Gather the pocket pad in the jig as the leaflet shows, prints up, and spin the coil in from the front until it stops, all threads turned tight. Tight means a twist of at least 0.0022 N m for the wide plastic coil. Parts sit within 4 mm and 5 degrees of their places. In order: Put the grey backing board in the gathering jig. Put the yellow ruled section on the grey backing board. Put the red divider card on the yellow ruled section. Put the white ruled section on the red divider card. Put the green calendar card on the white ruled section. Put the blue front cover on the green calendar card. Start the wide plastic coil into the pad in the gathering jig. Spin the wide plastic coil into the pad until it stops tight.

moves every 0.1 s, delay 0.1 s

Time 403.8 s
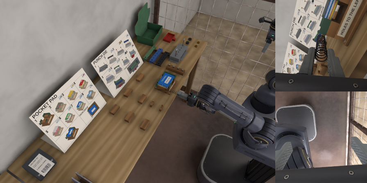C550 R698712524500600500549500587110e765675490 L568781485413500549507599513022e592714427

L500499500448500530500
L500499500449500529500
L500500499449500529500
L500500499448500530500e536490531
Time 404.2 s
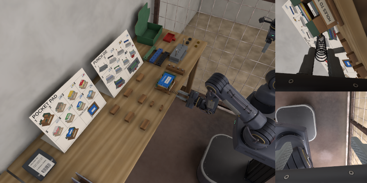C550 R698712524500600500549500587110e765675490 L567781485413500549468575442022e603706440

L500500499449500530500
L500499500448500530500
L500499500448499530500
L500499500449500530500
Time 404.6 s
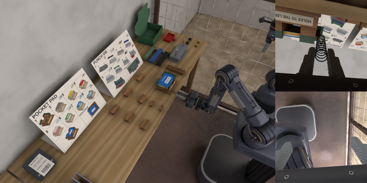C550 R698712524500600500549500587110e765675490 L567781486413500549451498413022e618703452

L500500499449500530500
L500500499449500530500
L500500499448500530500
L500500499449500529500
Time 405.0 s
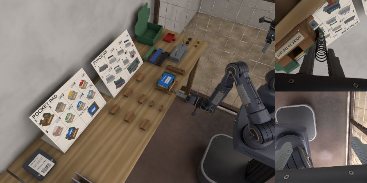C550 R698712524500600500549500587110e765675490 L567781486413500549469422445022e635705463

L500500499449500529500
L500500499450500530500
L500500499449500530500
L500500499448500530500
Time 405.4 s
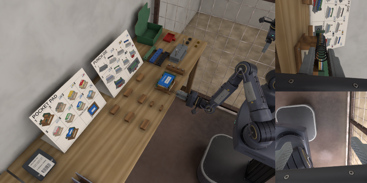C550 R698712525500600500549500587110e765675490 L566781486413500549509402515022e653712471

L500500499449500530500
L500500499450500529500
L500500499452499528500
L500499499470500518500
